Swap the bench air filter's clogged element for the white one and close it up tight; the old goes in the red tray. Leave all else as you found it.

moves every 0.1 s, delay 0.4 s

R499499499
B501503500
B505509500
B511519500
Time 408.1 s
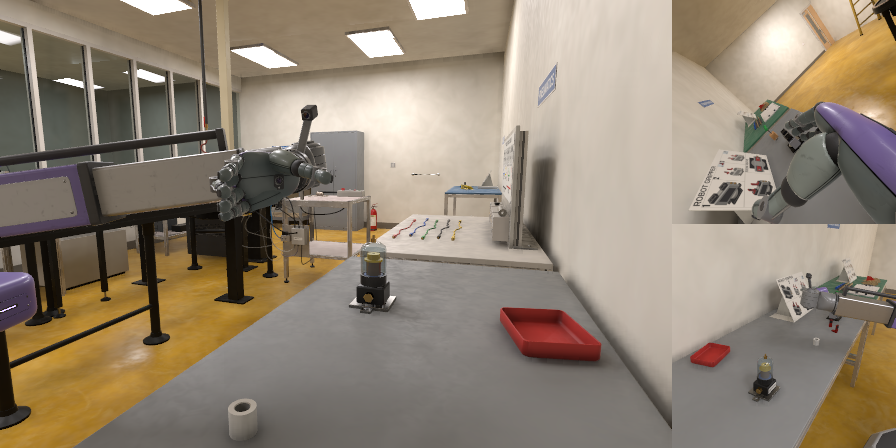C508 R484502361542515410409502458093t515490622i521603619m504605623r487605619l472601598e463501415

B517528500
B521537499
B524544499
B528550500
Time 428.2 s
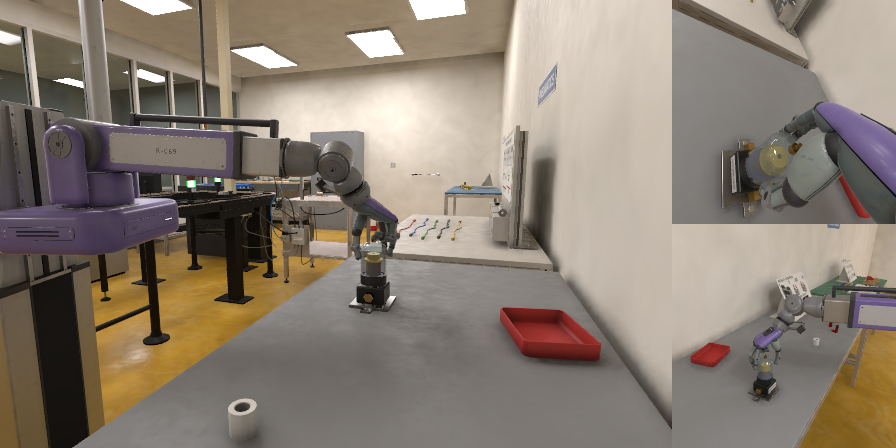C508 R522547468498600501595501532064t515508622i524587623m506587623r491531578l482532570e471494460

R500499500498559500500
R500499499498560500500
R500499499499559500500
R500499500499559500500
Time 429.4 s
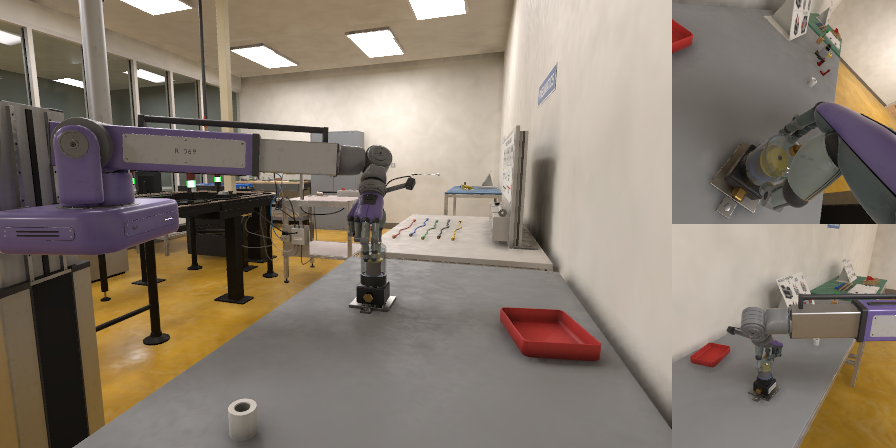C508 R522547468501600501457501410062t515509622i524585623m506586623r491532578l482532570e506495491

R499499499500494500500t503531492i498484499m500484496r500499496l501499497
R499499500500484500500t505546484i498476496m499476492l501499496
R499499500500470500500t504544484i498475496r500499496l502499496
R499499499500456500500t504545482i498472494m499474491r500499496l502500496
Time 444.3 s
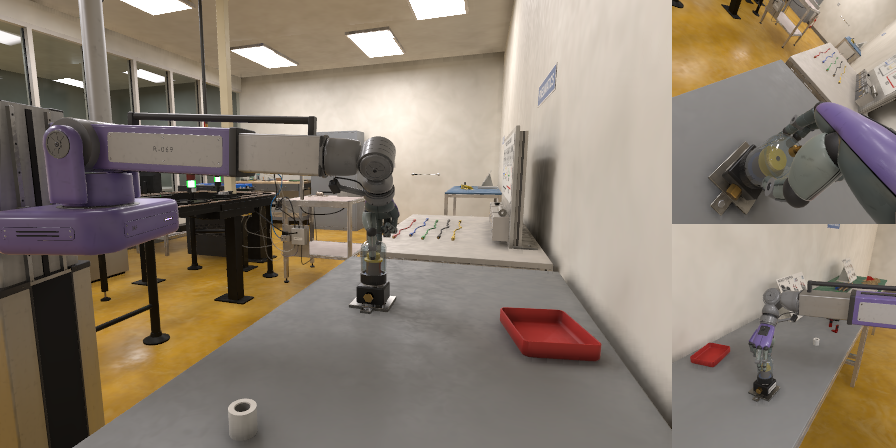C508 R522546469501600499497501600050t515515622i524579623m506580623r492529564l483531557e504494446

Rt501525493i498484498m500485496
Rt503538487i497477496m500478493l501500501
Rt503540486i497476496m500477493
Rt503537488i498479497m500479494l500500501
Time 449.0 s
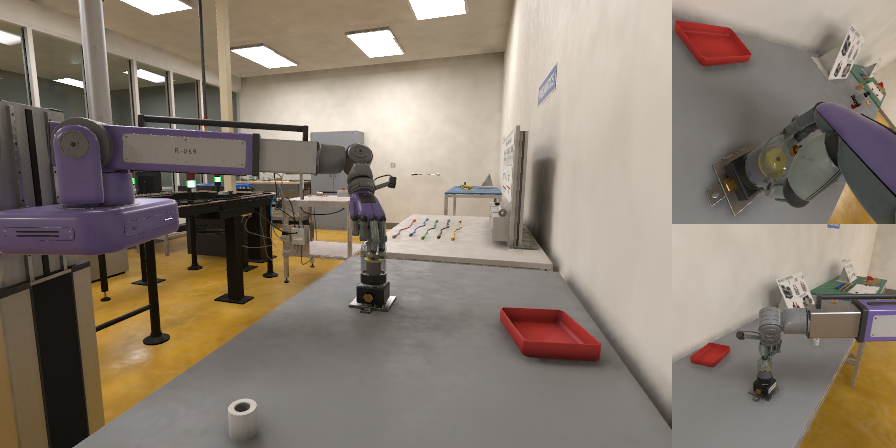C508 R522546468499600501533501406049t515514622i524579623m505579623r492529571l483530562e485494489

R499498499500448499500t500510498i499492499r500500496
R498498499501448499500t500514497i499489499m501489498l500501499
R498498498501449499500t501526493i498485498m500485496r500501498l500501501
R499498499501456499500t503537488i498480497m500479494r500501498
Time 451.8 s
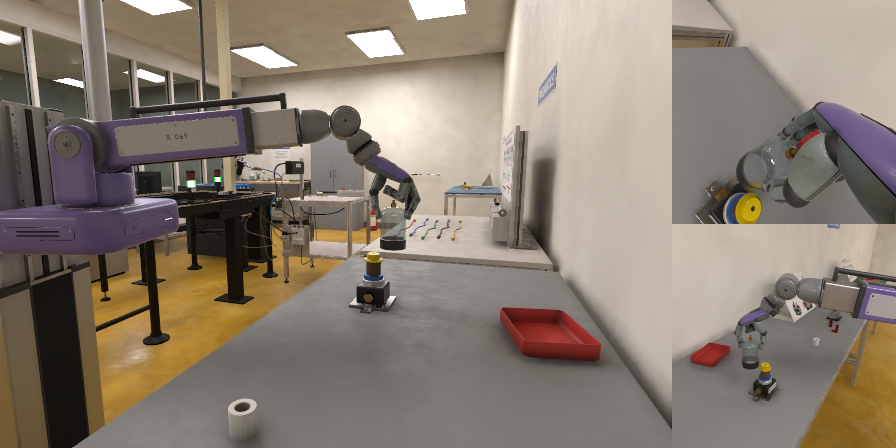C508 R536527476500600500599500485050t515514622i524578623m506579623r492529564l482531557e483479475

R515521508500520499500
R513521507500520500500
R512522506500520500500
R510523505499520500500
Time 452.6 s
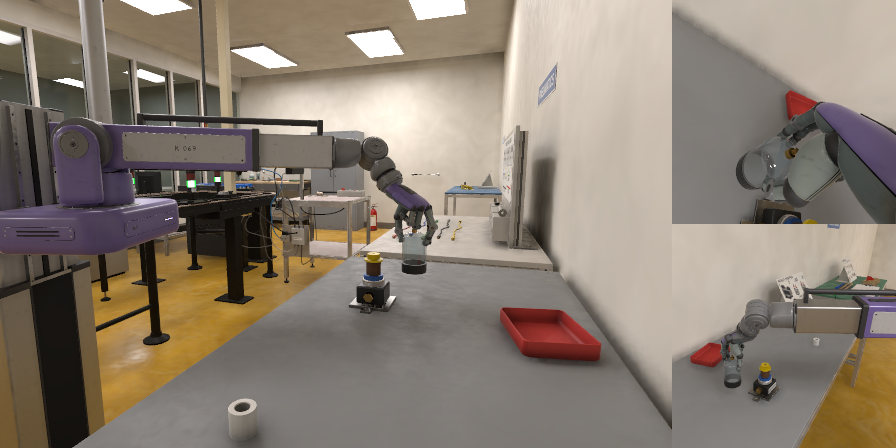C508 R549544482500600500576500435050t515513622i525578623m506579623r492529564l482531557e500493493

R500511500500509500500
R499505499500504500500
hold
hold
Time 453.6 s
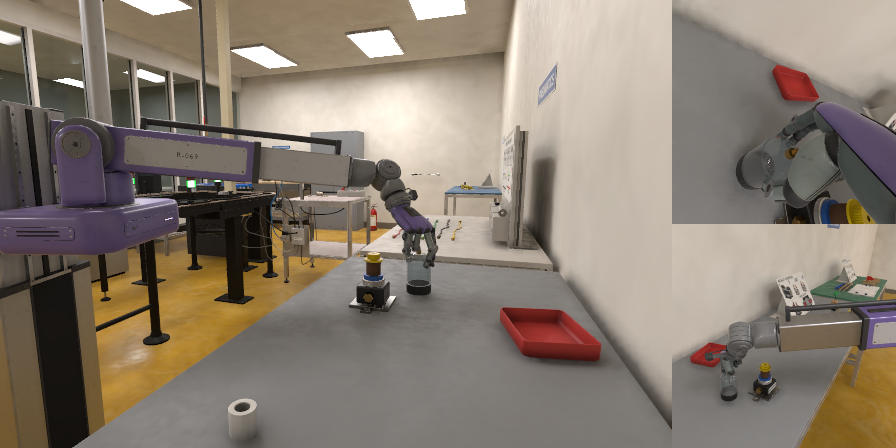C508 R551555483500600500556500417050t515513622i525578623m506579623r492529564l482531557e508502499

R499502499
R499506499
R499509499
R499508499t502520496i498489499m500490498r500500499l501500500
Rt500507499i499496500m500496499l501500500
R498504499t500499500i500501500m500501500r499500500l500500501
R499504499r499500500l500500501
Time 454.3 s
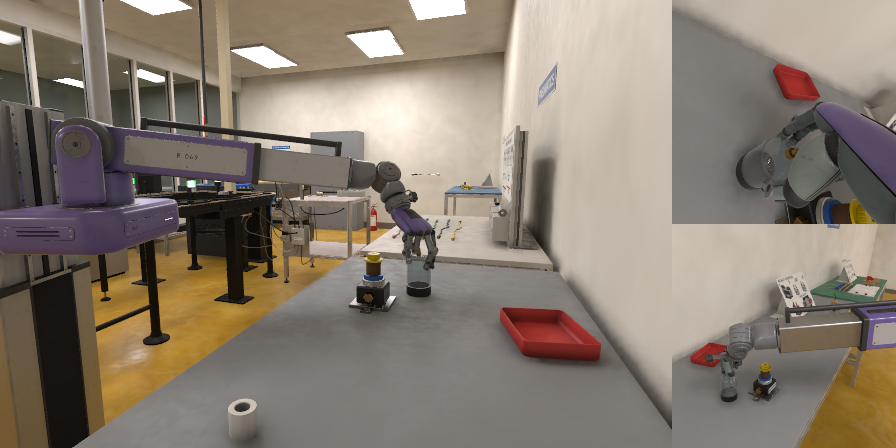C508 R551557483500600500556500417050t515514622i525578623m506579623r492529564l482531557e508504499

Rt500499500m500501500r499500500
Rt500499500i499500500r500500499
Rt500497500i500502500m500503500
Rt500494500i500507500m500507500r500500503l501500504
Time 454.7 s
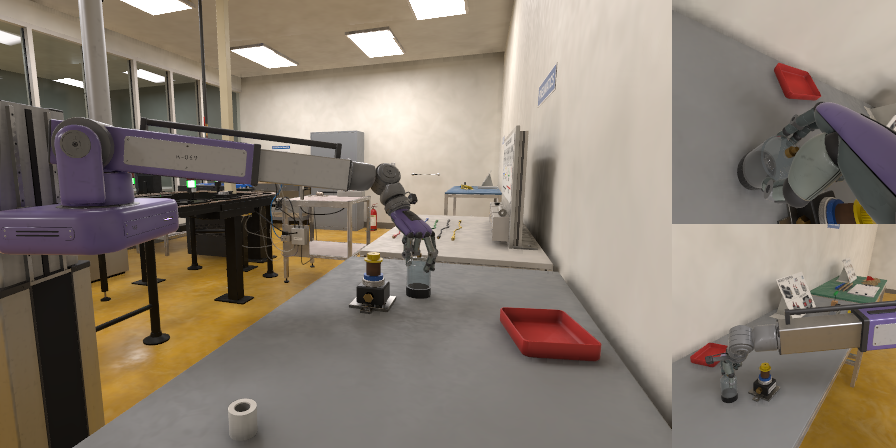C508 R551558483500600500556500417053t515512622i525581623m506581623r491529565l482531557e508505499

Rt500492500i499510500m500509500r500501507l500500504
Rt500496500i499507500m500506500r500501506l500501509
Ri499502500l500500505
Rt500501500r500502507l500501509
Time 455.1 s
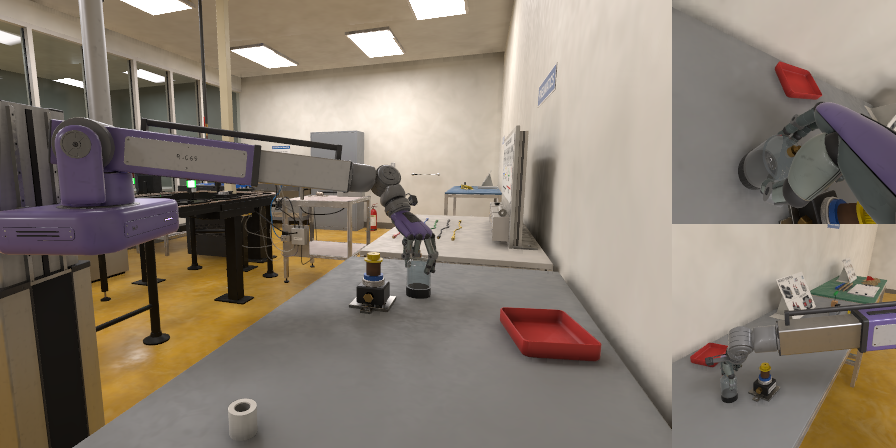C508 R551559483500600500556500417059t515509622i525583623m506583623r491528565l482531557e508505499

Rl500501506
Rr500501503l500502506
Rr500501502
hold
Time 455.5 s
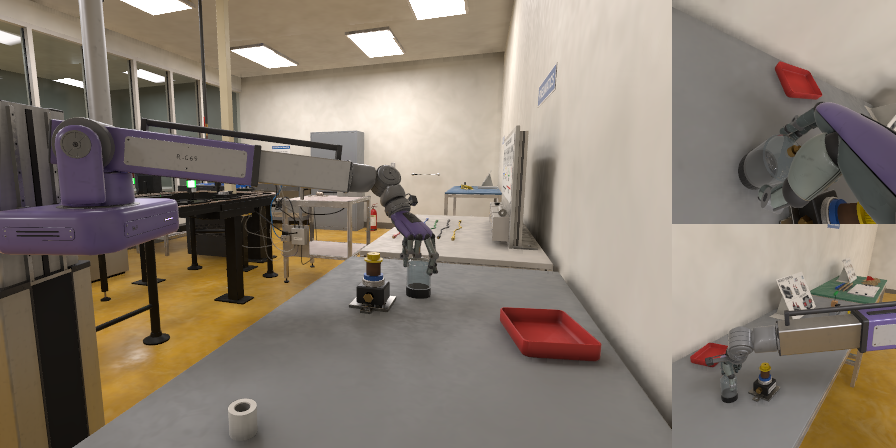C508 R551559483500600500556500417069t515505622i524589623m506589623r491530573l482531565e508505499

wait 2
R499488499
R499476499
R499467499
R498465499500501500500t500502500m500499500
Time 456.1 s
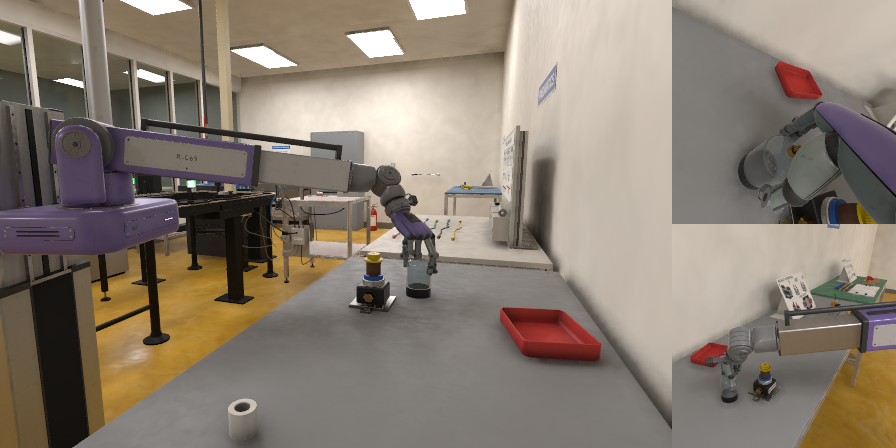C508 R551559483500600500556500417069t515505622i524589623m506589623r491532578l482533570e508505499

R497469498500506500500t500505500i500497500m500495500
R494475497500513500500t500509500i500493500m500492500
R490481494500518500500t500511500i500490500m500489500
R485485492500520500500i500496500m500495500
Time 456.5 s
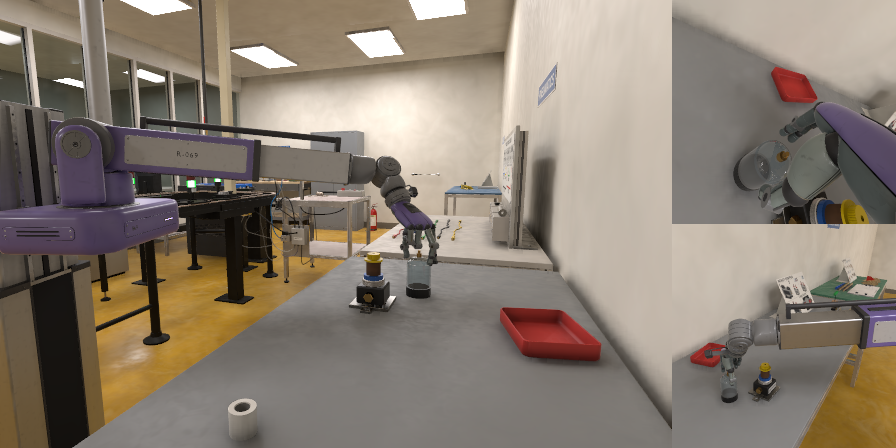C508 R551549483500600500556500417069t515505622i524589623m506589623r491532578l482533570e508496499

R482488490500521500500i500496500m500495500
R480490489500521500500t500497499m500497499
R479493489500521501500t501512497i499489499m500489497r500499497l501499498
R479495489500521501500t500497500i500499500m500499500r500499500l501500500
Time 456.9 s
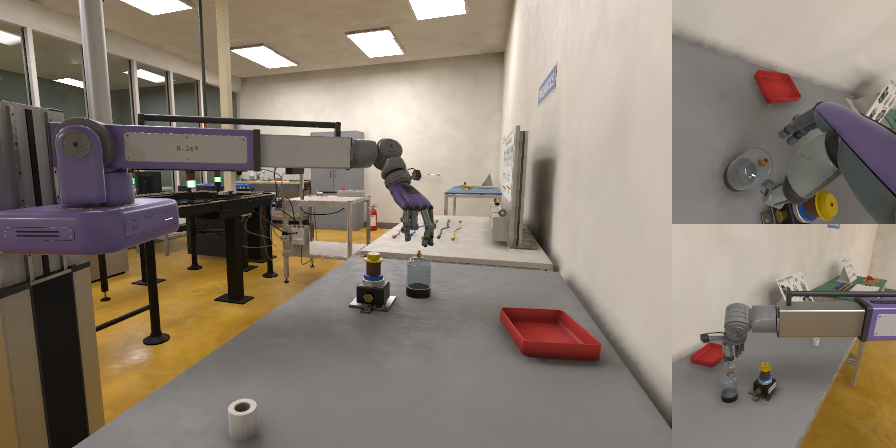C508 R548540482500600500540500408051t515515623i524581623m506580623r491532578l482533570e509489500

R479497489500522501500t499500500i500499500
R479497488500521500500t500501500i500499500m500501501r500500501
R479498488500521500500t500499500i500501500m500502500
R478499488500521501500l500500501
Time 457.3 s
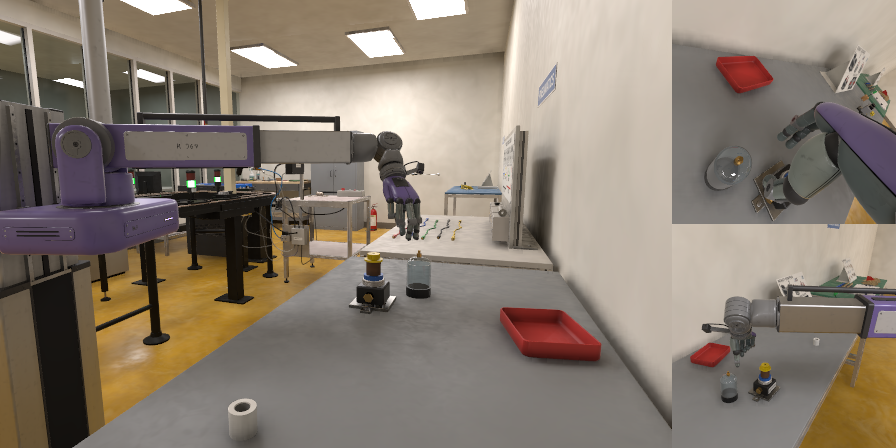C508 R541537478500600500512500401038t516521621i523575623m506573622r492531577l482532570e509486500

R479500489500522501500t500498500
R479502489500521501500t500499500
R480504489500521501500
R482505490500519501500
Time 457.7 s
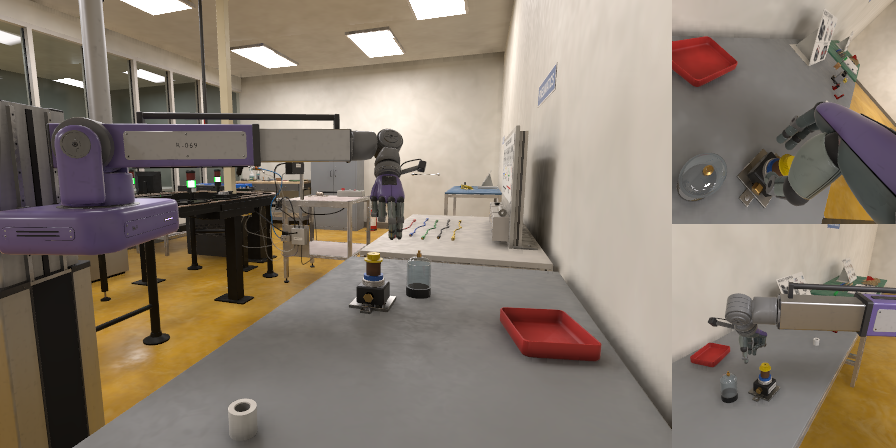C508 R533536474501600500483500402041t515520622i523575623m506575623r492531578l482532570e509486497

R487505493500515500500
R491505495500511500500
R495504497
hold
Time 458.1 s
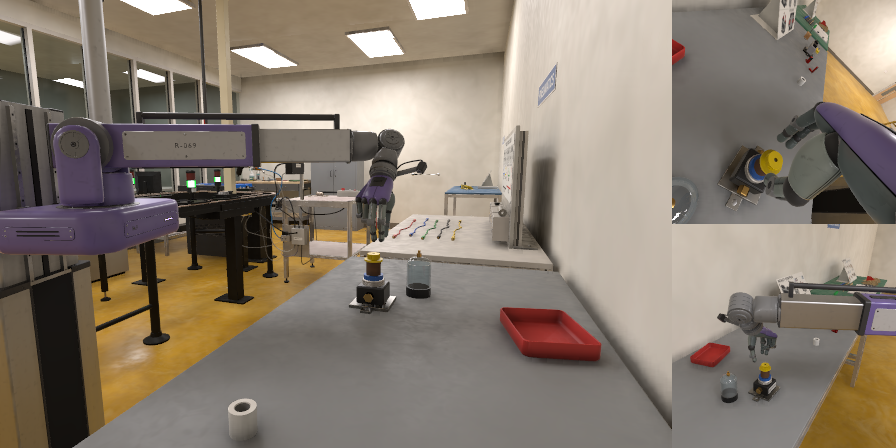C508 R525537470500600500455500411044t515518622i523577623m506577623r492531578l482532570e509487492

hold
hold
R499502499500503500500
R499506499500505500500
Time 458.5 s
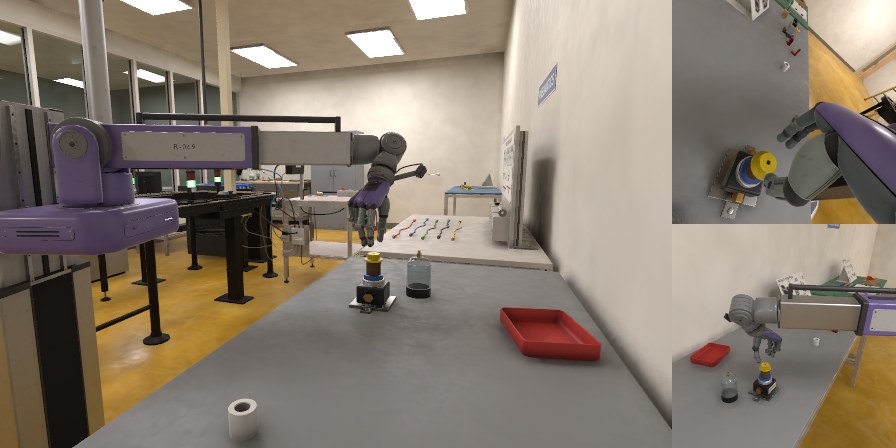C508 R522539469500600500444500417044t515518622i523577623m506577623r492531578l482532570e509489490

R500511499500507500500
R500514499500507500500t500502500i500498500m500499500
R499514499500505500500t500505500m500498500r500500499
R499512499501503500500t501518496i500491499m500492498r500499497l501500498
R499506499t500501500i500499500m500500501r500500499l501500500
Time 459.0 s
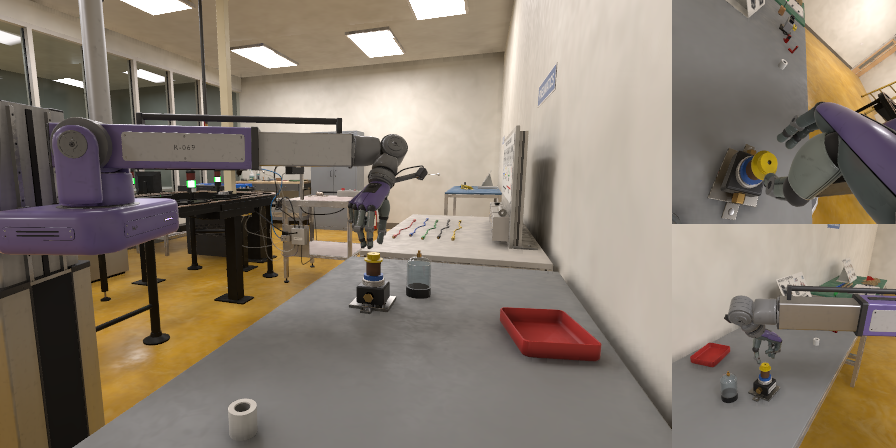C508 R522541469500600500440500420044t515518622i523577623m506577623r492531578l482532570e511491490

R499502499m500500501l500500501
Rt499491502m500503501
Rt500497501i500498500m500497500
Ri500493500m500493500
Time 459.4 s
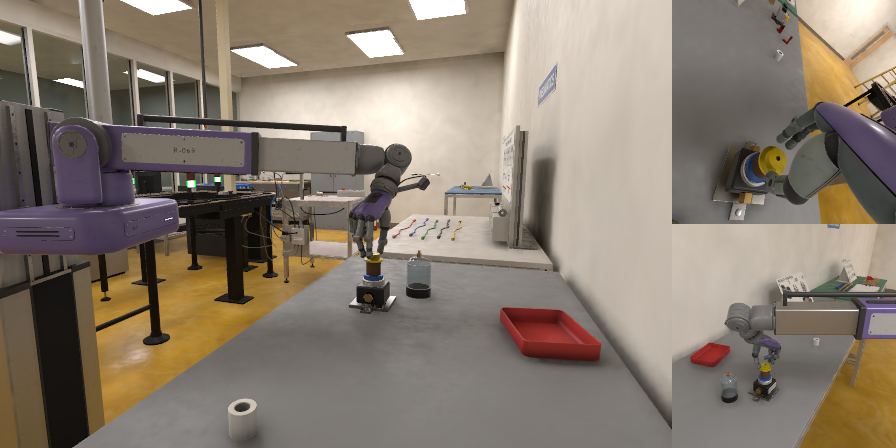C508 R522547468500600500435500424030t516527620i523572623m506572622r492531577l482532569e512495489

Ri500490500m500490500
Rt500507499i500499500m500498499l501501500
Rt502523494i499493499m500492497r500499497l501500497
Rt500503500i500498500m500497500r499500500l501501500
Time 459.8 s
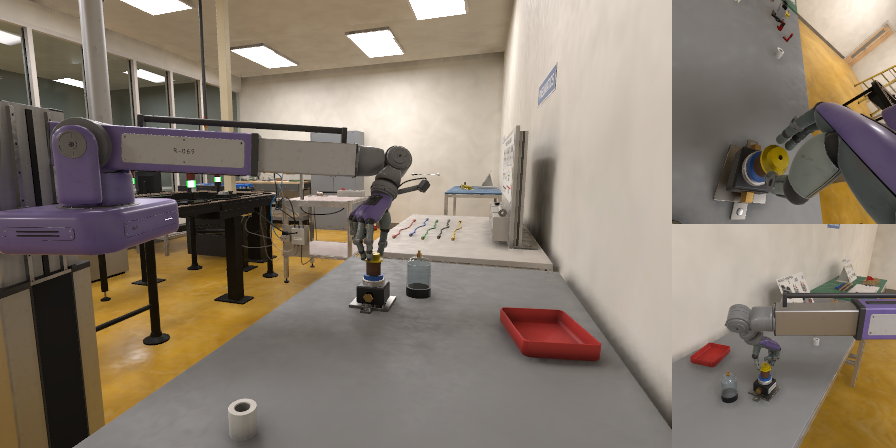C508 R522547468500600500435500424037t515521622i523573623m506573623r492531578l481532571e512495489

Rt500497501i501496500m500497501l500500501
Rt501510497i500494499m500496499r499500500l500500501
Rt503529488i498486496m499487494r500499496l501499497
Rt506542477i497478492m499480489r501499496l502499496
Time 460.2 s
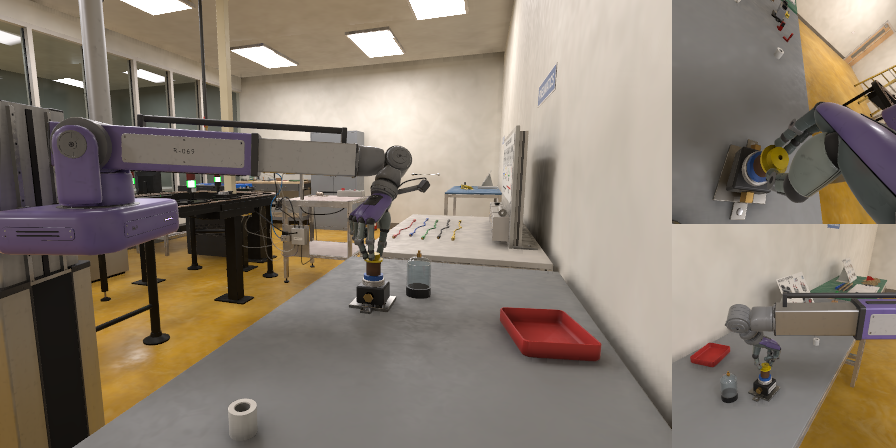C508 R522547469500600500435500424022t515529621i523566623m506566622r492531577l482532569e512495489

Rr501499496
Rt506541477i496477492m498478489r500499496l502500496
Rr500499496l502500496
Rt506539478i495479492m495479489r500499496
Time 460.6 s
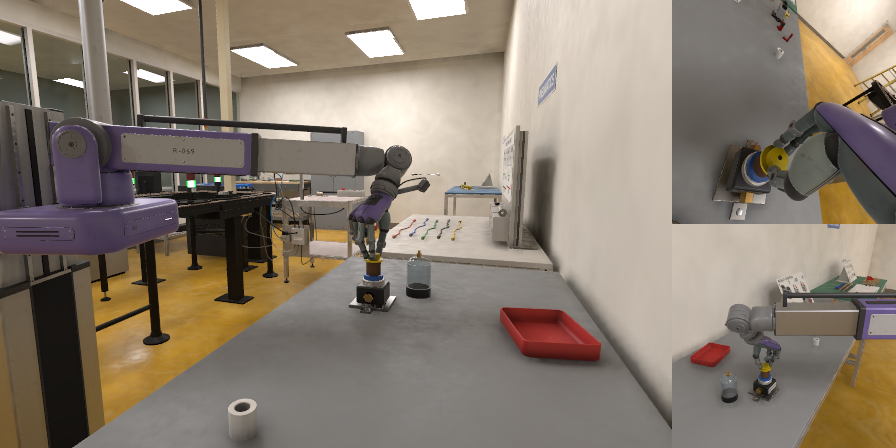C508 R522547468500600500435500424020t515529621i524564623m506564622r491531576l482532568e512495489

Rt506535482i497482494m494482492r500499496l501500496
R500499499500499500500t505528488i497486496m494486494r500499496l500499496
R500499499500494500500t504520493i497491498m496491497r500499496
R499499499500488500500t504513496i498494499m499494498r500499496l500500497
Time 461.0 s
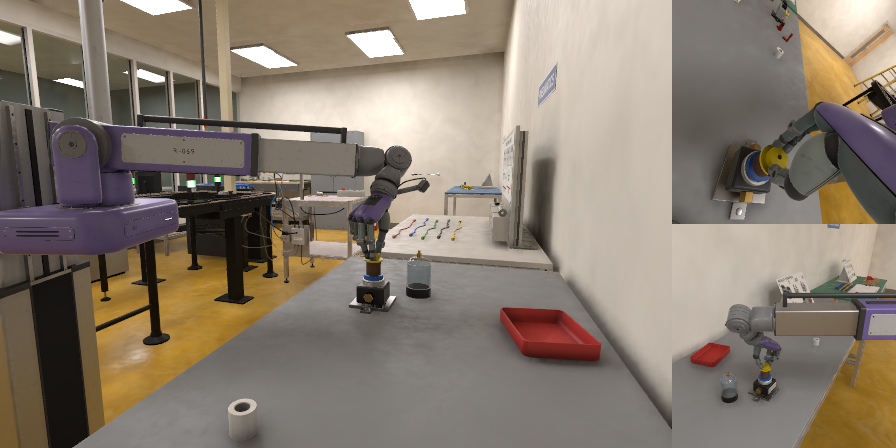C508 R522547469500600500435500424019t515529621i524563623m511564622r492529572l483531563e512495489

R499499499500481500500t503510497i499495499m500496499r500500496
R499499499500473500500i499494498m500495498
R499499499500461499500t501517495i498490498m500492497
R499499499500449499500t502527489i498484495m500487494r500501498l501500501
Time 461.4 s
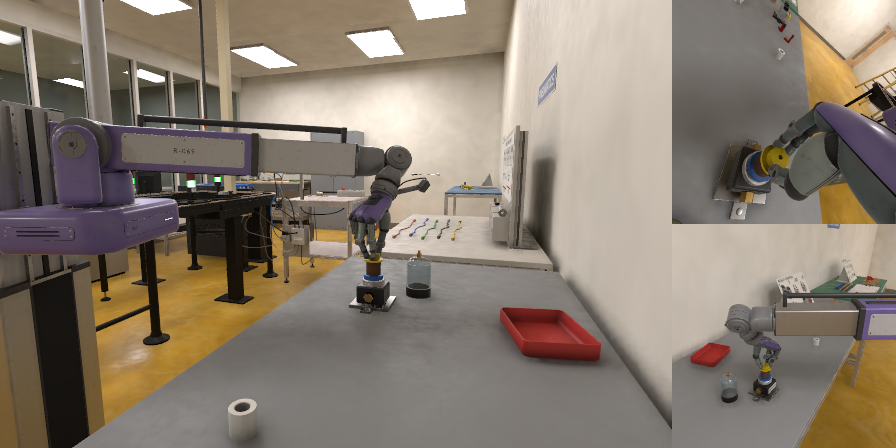C508 R522547469500600500439500421019t515530621i524564623m505564622r492528568l483530559e510495490

R499499499500443499500t504539479i497477492m500480490
R499499499500442499500t504538480m500481491
R499499499500441499500i496479493m499481491
R500499500500442499500t505536481i494482494r499500498
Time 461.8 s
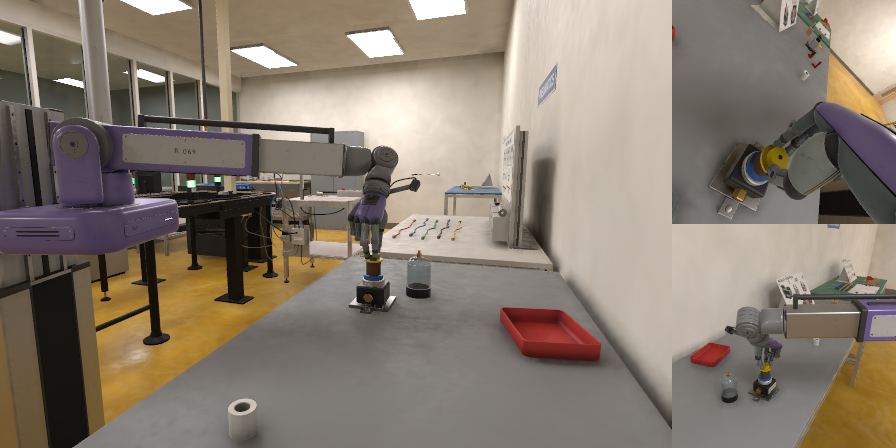C508 R522547469499600501478500402020t517529621i524564623m505564622r492528565l483531557e497495492

R499499500500442499500t505533484i494484495m498484493l501500500
R499499499501441499500t503526489i496487496m500488495
R499499499501441499500t502519493i498489497m500491497
R499499499501442499500t500514495i499491498m500493498r500500498l500501500
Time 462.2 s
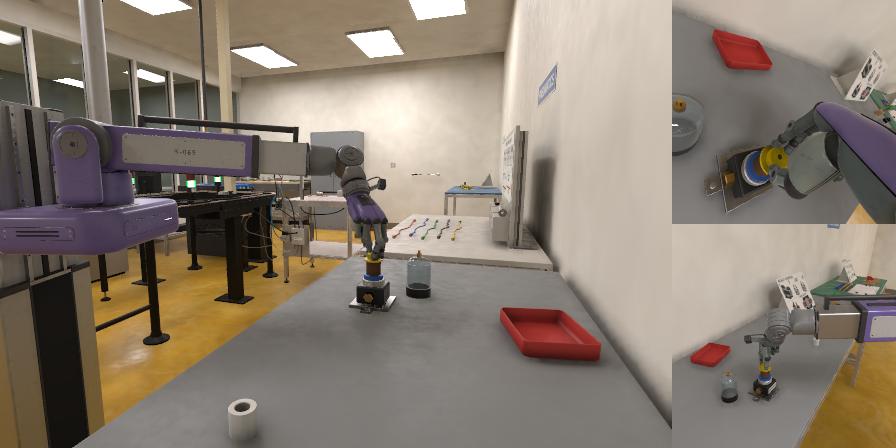C508 R522547468499600500555501417018t515530622i527562623m507564622r492529565l483531557e477495484

R499499499501443499500t500511496i499493498m500494498
R500499499502441500500t500510497m500495498
R500499499502441500500t500515495i498489497m500490496l501500502
R500499500502441500500t502525490i497484496m500486494
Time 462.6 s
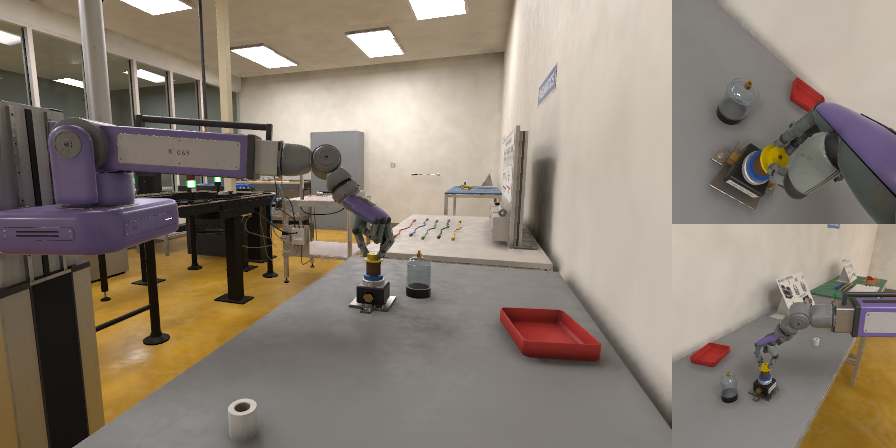C508 R522547469499600499598501482019t516530621i524564623m506564623r492529565l483531557e469495468

R499499500502441500500t504536482i496479493m499481491
R499499500502441501500t504537481i496478493m499480491
R499499499501441502500t504536481i497479493m499482491l501500501
R500499499501440502500t503534483i498480493m501484492
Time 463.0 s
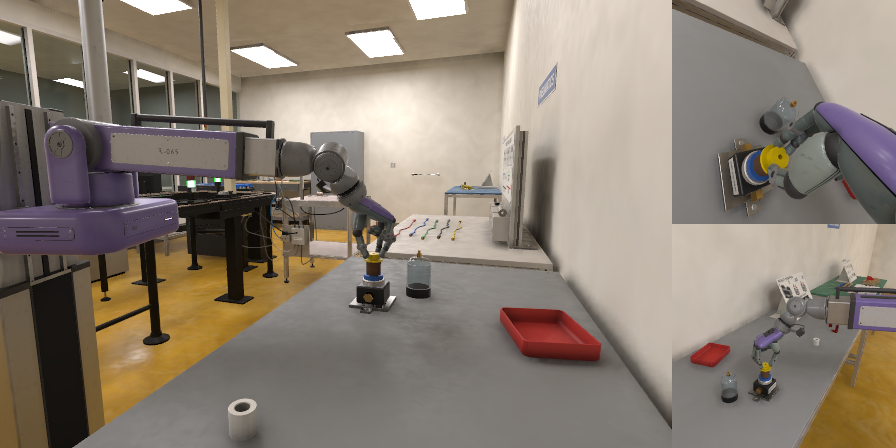C508 R522547468500600499582501557020t516530622i524564623m506564623r492529564l483531556e478495452

R500499500501440502500t501531485i498481494m501485493
R499499500501443502500t500526489i497485496m502488495
R499499499500455502500t499521492i498489497m501491497
R499499500500469502500t499516495i499491498m501493498l501500500
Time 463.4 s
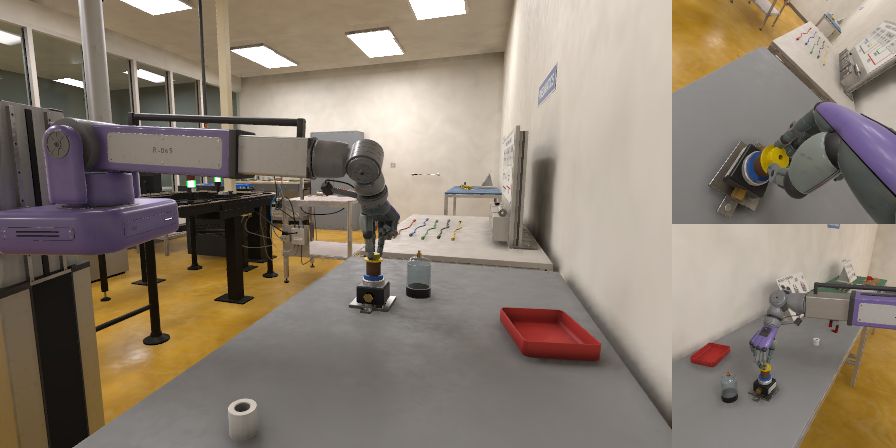C508 R522547468501600499516501599018t517531621i524564623m504563622r492529564l483531557e499495445

R499499500500485501500t499511496i499493498m500495498
R499499500500494501500t499509497i499495499m500496498
Rt499510497i498493499m500495498l500500501
Rt500517494i498490498m499491497l500500502
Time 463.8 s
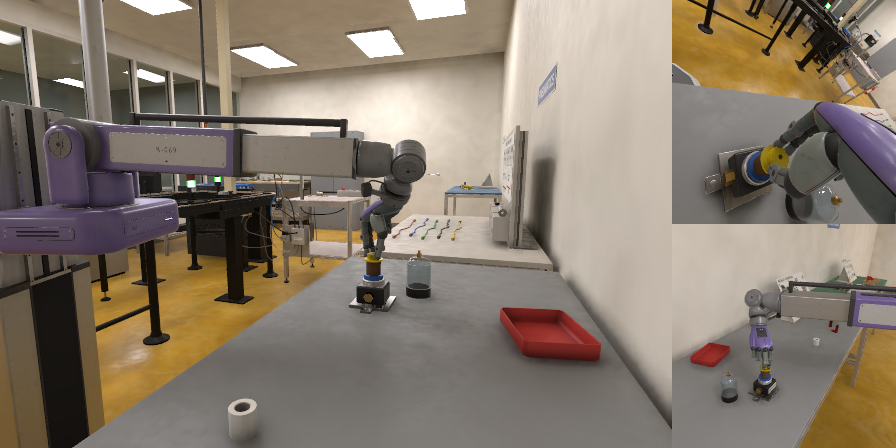C508 R522547468501600500449501586019t515530622i524564623m506564623r492529564l483531557e515495450

Rt502528488i497484495m499486494r500501500
Rt503531486i497483495m499484494r500501499
Rt502524491i498488497m500489496r500500499l501500501
Rt501508498i499496499m500497499r500500499l500500499
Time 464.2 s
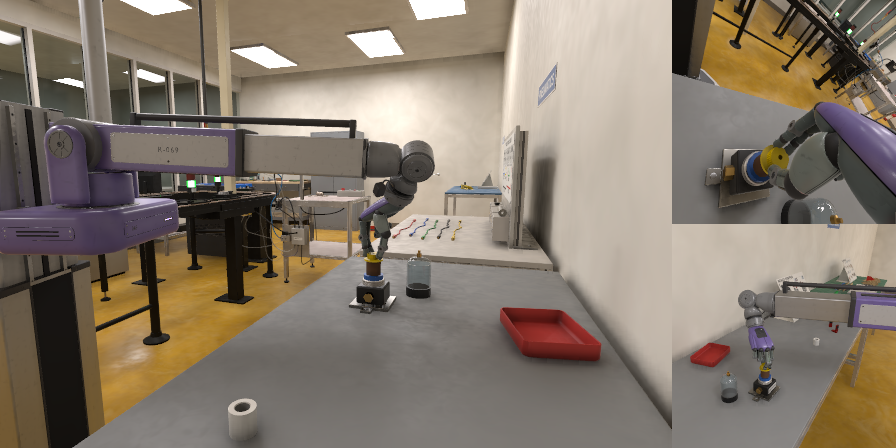C508 R522547468500600500441500581020t515529622i524564623m507565623r492529564l483531556e516495451

Rt500499500i500501500m500501500
Rt500499500i500501500m500501500
R499499499500501500500t500499500i500501500m500501500
R499499499500506500500t500499500i500501500m500501500
R499499499500513500500t500497500i500503500m500503500
R499499499500529500500t500493500i500509500m500508500r500500503l500500502
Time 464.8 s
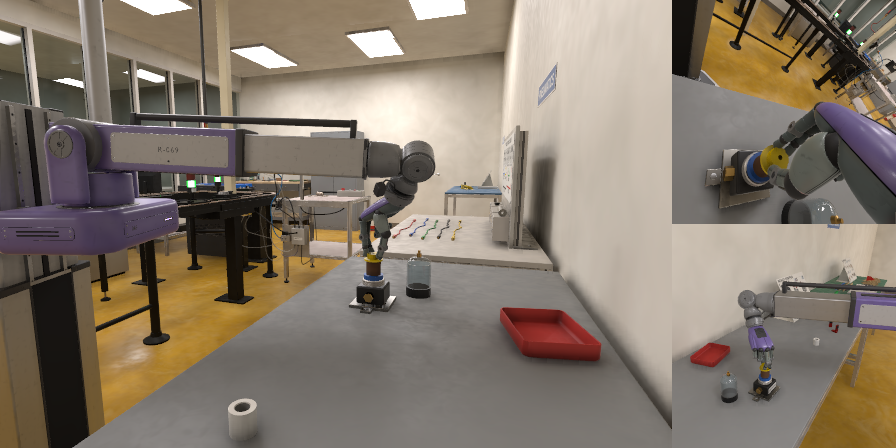C508 R522547468500600500441500581022t515528622i524565623m506565623r492529564l482531556e516495451

R499500499500544500500t500494500r499501506l500500508
R498499499501553500500t500497500i500505500l500500510
R498499500500556499500m500501500r499499507
R498499499500556499500r500500506l500501506
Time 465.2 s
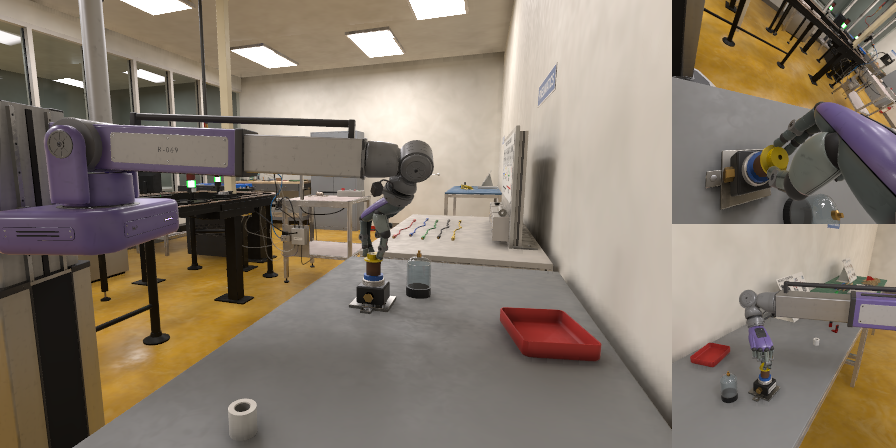C508 R522547469500600500452500588026t515526622i524567623m506567623r492529564l482531556e513495449

R499499500500556499500r500500505l500502506
R499499499500556499500l501501504
R498499500500556499500r500501502l500501502
R498499500500555499500r500501501l500500502
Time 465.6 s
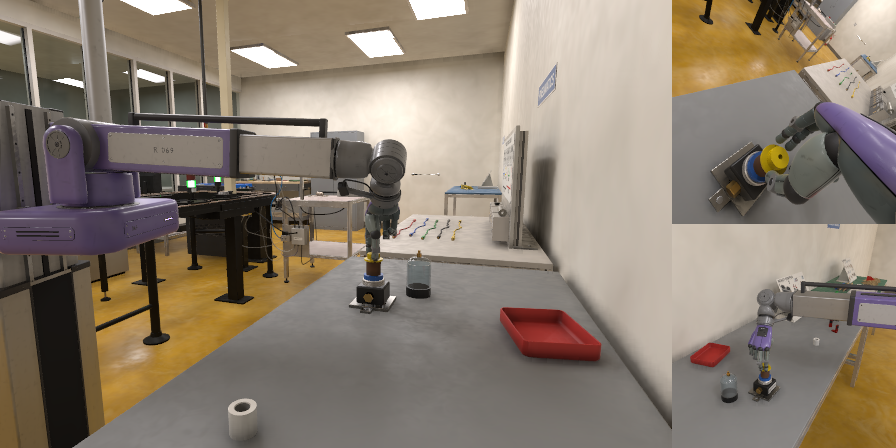C508 R522547468499600499521501598037t515521622i524574623m506573623r492529573l482531565e493495446

R499499500499555499500
R499499500499555499500
R499498500499555499500
R499498500499555499500r500501500
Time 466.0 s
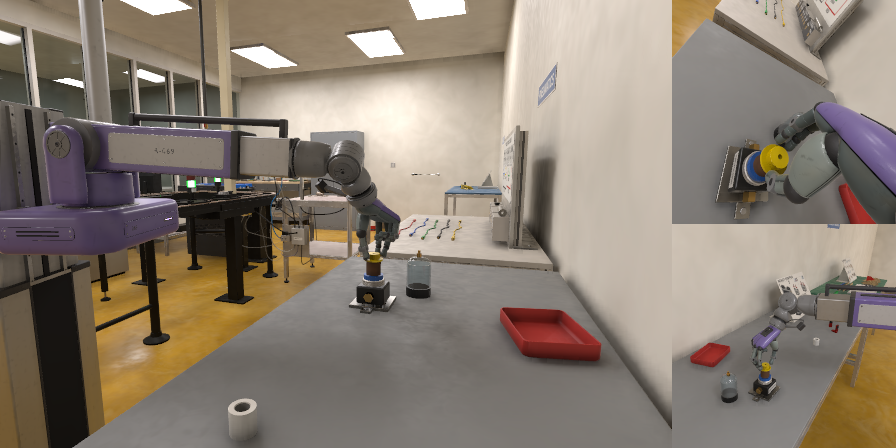C508 R522547468498600501583501556037t515522622i524574623m506573623r492530577l482532569e475495455

R500499500498556499500
R500499500498556499500
R500499500498555500500
R500498499498556500500
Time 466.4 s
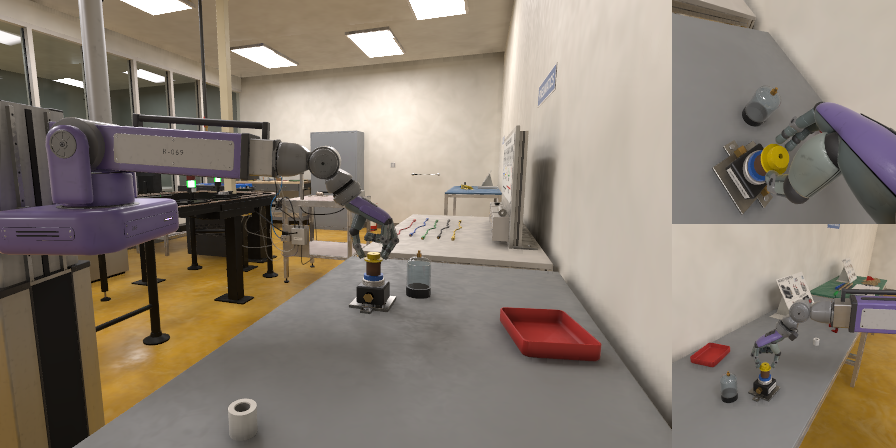C508 R522547468498600502599502484037t515522622i524574623m506573623r492531578l481532571e470494471

R500499499498556501500
R500499499499556501500
R500499500499555501500
R500499499499556501500
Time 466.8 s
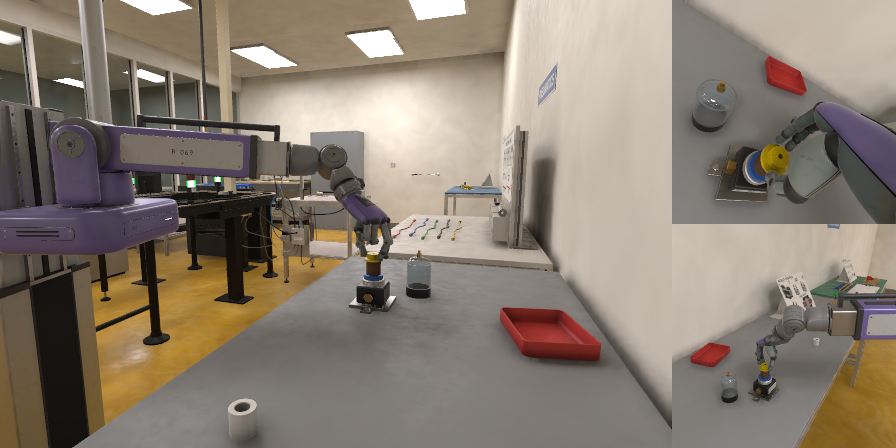C508 R522547469500600502561501421037t515522622i524574623m506573623r492532578l482532571e479495486

R499499499500554501500t500502500i499497500m500498500
R499499499500543502500t500505500i499494500m500495500
R499499499500529502500t500509500i500494500m501495500
R499499499500515501500t500505500i500493500m501495500
